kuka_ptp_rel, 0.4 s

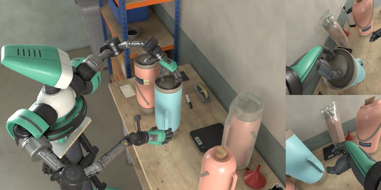R joints 77 20 -95 97 25 -27 124, 455 204 1168, -11 83 -54, 99 16 5, 58, tips 15 9 125, 21 82 125, 4 82 125, -12 84 122, -27 86 109. L joints 142 96 -117 117 80 -82 27, 403 412 1313, 0 0 -100, -100 -9 0, 57, tips 15 -11 125, 23 -82 125, 6 -83 126, -10 -40 66, -21 -39 59. Torso joints 452. Camera 890 -788 2393, -35 65 -67, 90 44 -4

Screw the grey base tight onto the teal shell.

R: PTP_REL {A1 -6.10, A2 -10.30, A3 0.90, A4 -10.87, A5 -3.68, A6 2.15, A7 1.68}
R: GRIP(57.2)
R: SET_thumb({thumb_x 0.0, thumb_y 2.1, thumb_z 0.0})
R: SET_middle({middle_x -0.1, middle_y 1.2, middle_z 0.0})
L: GRIP(42.0)
L: SET_thumb({thumb_x 0.3, thumb_y -0.7, thumb_z -1.1})
L: SET_middle({middle_x 0.1, middle_y 1.4, middle_z -0.8})
